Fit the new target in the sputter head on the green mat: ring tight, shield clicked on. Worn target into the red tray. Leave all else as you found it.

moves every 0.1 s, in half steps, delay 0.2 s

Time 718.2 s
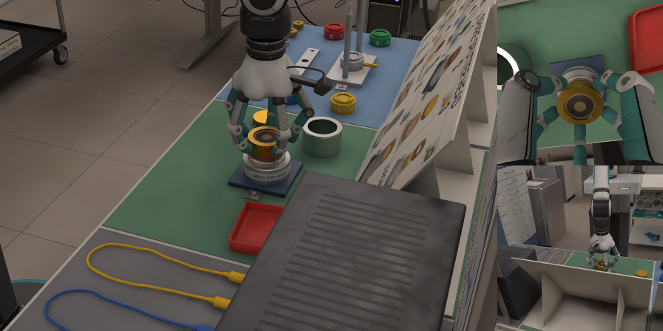C535 R505646484500600500400500491067t500458646i539487646m524533646r476533646l461488646e437507494

R498500498
hold
R498498498
hold
hold
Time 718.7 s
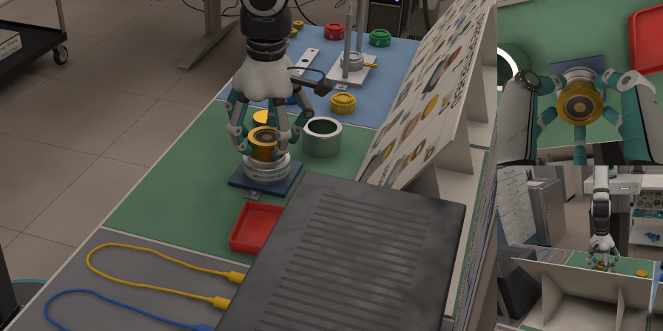C535 R505646483500600500400500491068t500458647i540487646m525534646r475534646l460487646e437508494

R498498498500502500500t500504500i497501500m498498500r502498500l503501500
R498498498500506500500t500505500i496502500m497496500r503497500l504501500
Rt500505500i496502500r503497500l504501500
Rt500505500i496501500m497496500r502497500l504501500
Rt500500499i495501500r502496500l504501500
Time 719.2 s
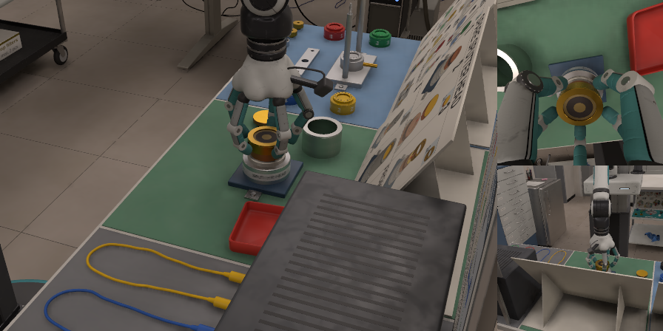C535 R505646483500600500400500494062t500461647i538488646m523531646r477532646l463488646e437508494

R498498500500496500500t500500499m500501500r502496500l499500500
R498498500500474500500t500508497i492502497m495493497r504494497l508502497
R498498500500448500500t500515496i484505494m490486494r509488495l516505494
R498498500500422500500t500519494i478507490m486480490r513482491l523508491
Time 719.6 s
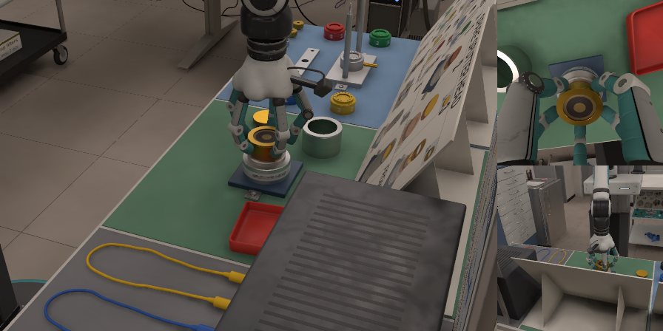C535 R505646483500600500400500491059t500462646i536489647m522531647r478530647l464488647e437508494

R496498500500404500500
R496496498500396500500i478505491r514483491l521507491
R496496498500394500500i478504491
R496498498500392500500
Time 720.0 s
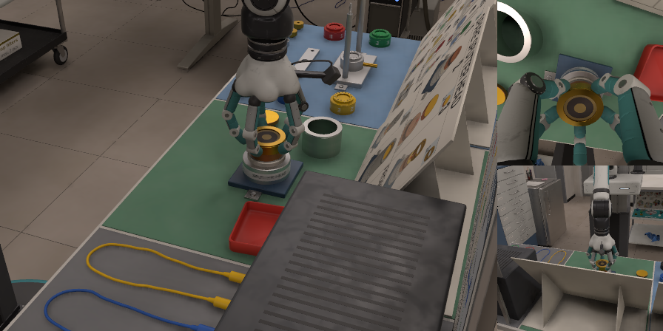C535 R505646483500600500423500436056t500464646i534490646m521529646r479529646l466489646e437508494

R496496498500392500500
R496496498500394500500
R496498498500394500500
R496496498500392500500
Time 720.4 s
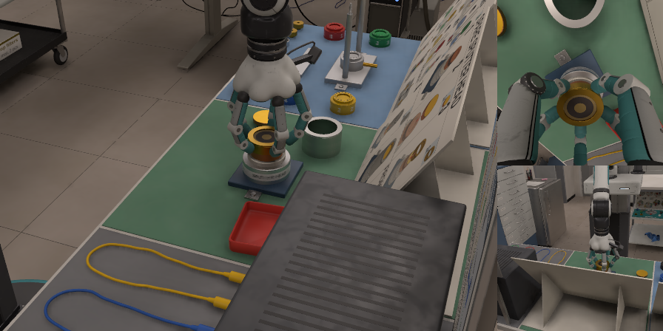C535 R505646483500600500491500400056t500464646i534490646m521529646r479530646l466489646e437507494

R496496498500392500500
R498498498500394500500
R496496498498394500500
R496496498498394500500
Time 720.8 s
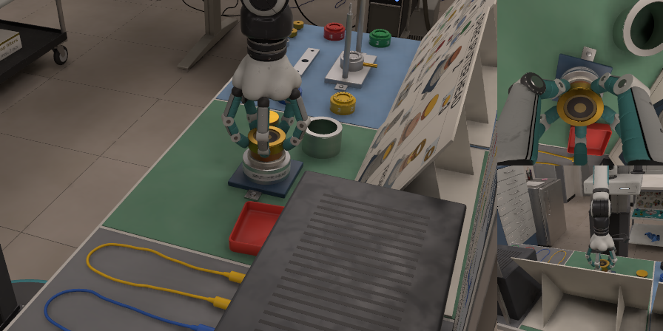C535 R505646483500600501564500423056t500465646i534490646m521529646r479530646l466489646e437508494

R498498498500392500500
R498496498500392500500
R498496498500394500500
R498498498500394500500
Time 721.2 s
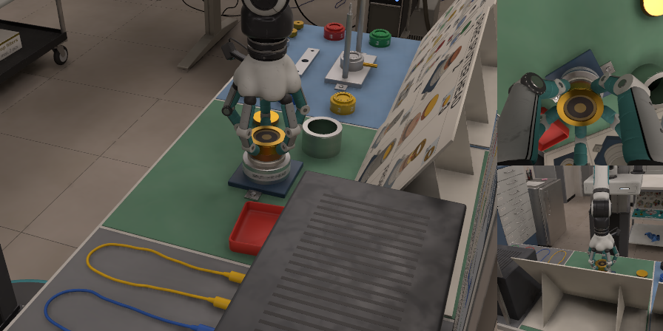C535 R505646483500600500600500491056t500465646i534490646m521529646r479530646l466489646e437508494

R498496498500394500500
R496496500500394500500
R496498500500392500500
R496496498500392500500
